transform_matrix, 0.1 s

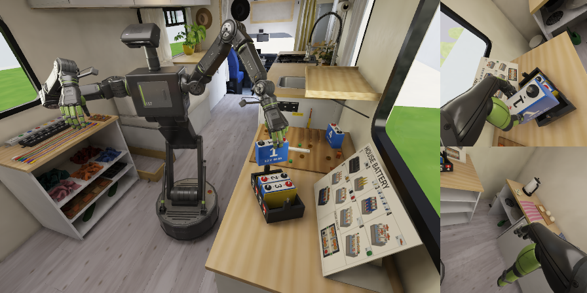R 381 -210 381, 0 -1 -100, 92 39 0, 96, tips 15 -12 123, 21 106 124, 4 106 125, -13 107 122, -28 104 102. L 392 592 261, -5 17 -98, -97 -23 1, 41, tips 15 -18 124, 24 -74 125, 6 -75 125, -10 -43 56, -22 -42 51. Base. Camera 1104 449 726, -82 -10 -56, -8 99 -7
right matrix: -0.391 0.920 0.002 0.381 0.920 0.391 -0.009 -0.210 -0.009 -0.002 -1.000 0.381; gripper: 0.096; thumb: 0.015 -0.012 0.123; index: 0.021 0.106 0.124; middle: 0.004 0.106 0.125; ring: -0.013 0.107 0.122; little: -0.028 0.104 0.102
left matrix: 0.225 -0.973 -0.050 0.392 -0.959 -0.230 0.168 0.592 -0.175 0.010 -0.985 0.261; gripper: 0.041; thumb: 0.015 -0.018 0.124; index: 0.024 -0.074 0.125; middle: 0.006 -0.075 0.125; ring: -0.010 -0.043 0.056; little: -0.022 -0.042 0.051
base: 0.000 0.000 0.000

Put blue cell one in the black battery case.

right matrix: -0.391 0.920 0.001 0.381 0.920 0.391 -0.009 -0.210 -0.008 -0.002 -1.000 0.382
left matrix: 0.228 -0.972 -0.048 0.391 -0.958 -0.233 0.166 0.591 -0.173 0.009 -0.985 0.247; gripper: 0.027; thumb: 0.022 -0.068 0.101; index: 0.020 -0.047 0.116; middle: 0.005 -0.049 0.115; ring: -0.010 -0.042 0.056; little: -0.021 -0.041 0.052
